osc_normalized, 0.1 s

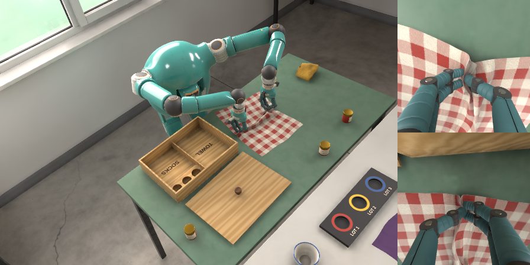R 490 90 31, -3 0 -100, -98 -20 3, 0, tips 0 -3 141, 12 6 144, -12 6 144. L 439 307 28, -1 -1 -100, 98 20 -1, 0, tips 0 9 142, 12 -7 145, -12 -7 144. Base. Camera 1565 -563 1368, -64 26 -72, 49 86 -13

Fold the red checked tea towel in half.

[0.008, 0.001, 0.076, 0.000, 0.000, 0.000, 1.00, 0.000, 0.000, 0.000, 0.000, 0.000, 0.000, 0.000, 0.000, 0.000, -0.001, 0.000, 0.076, 0.000, 0.000, 0.000, 1.00, 0.000, 0.000, 0.000, 0.000, 0.008, -0.002, 0.000, 0.010, 0.003, 0.000, 0.000, 0.000]
